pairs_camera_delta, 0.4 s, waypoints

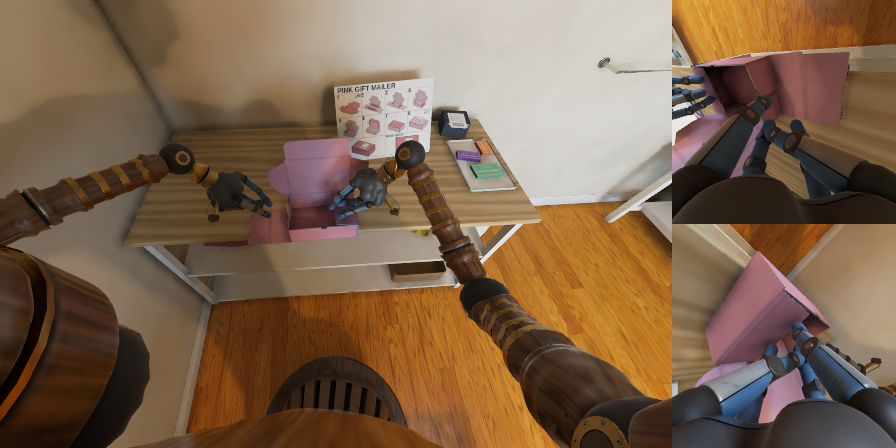R 25 -54 898, -64 48 59, -76 -31 -57, 0, tips 0 29 160, 24 5 188, -1 37 190, -32 4 189. L -260 -48 885, 55 43 72, -61 80 -2, 0, tips 0 -26 162, 32 -6 190, -1 -34 190, -32 -3 190. Base. Head 8 55. Camera 1608, 0 -57 -82

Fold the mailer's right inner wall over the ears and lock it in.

R: position x=+0 y=+0 z=+0 rotation rx=-0.1 ry=+0.0 rz=+0.0 thumb thumb_x=+0 thumb_y=+1 thumb_z=+0 index index_x=+8 index_y=+0 index_z=+1 middle middle_x=+0 middle_y=-3 middle_z=+0 ring ring_x=+2 ring_y=-2 ring_z=+0 | L: position x=-5 y=+14 z=+21 rotation rx=-1.1 ry=-14.1 rz=+10.4 thumb thumb_x=+0 thumb_y=-2 thumb_z=-2 index index_x=-1 index_y=+0 index_z=+0 middle middle_x=+0 middle_y=+3 middle_z=-1 ring ring_x=+0 ring_y=+0 ring_z=+0 | base forward=+0 left=+0 turn_left=+0.0 | head pan=+0.2 tilt=+0.0
